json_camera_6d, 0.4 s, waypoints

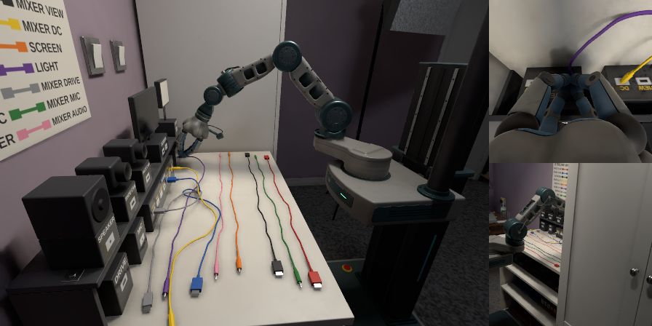R -248 -44 1001, -52 79 32, -57 -4 -82, 0, tips 0 -11 159, 12 0 159, 0 8 158, -9 0 159. Base. Camera 430, 1 -92 -40
{"arm": {"position": [-0.248, -0.044, 1.001], "rotation": [0.636, 0.609, -0.473, -0.571, -0.040, -0.820], "gripper": 0.000, "thumb": [0.000, -0.011, 0.159], "index": [0.012, 0.000, 0.159], "middle": [0.000, 0.008, 0.158], "ring": [-0.009, 0.000, 0.159]}, "base": [0.000, 0.000, 0.000]}

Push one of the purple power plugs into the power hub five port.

{"arm": {"position": [-0.254, -0.045, 0.999], "rotation": [0.632, 0.616, -0.470, -0.567, -0.045, -0.823], "gripper": 0.000, "thumb": [0.000, 0.028, 0.127], "index": [-0.040, 0.000, 0.106], "middle": [0.000, -0.040, 0.108], "ring": [0.042, 0.000, 0.107]}, "base": [0.000, 0.000, 0.001]}
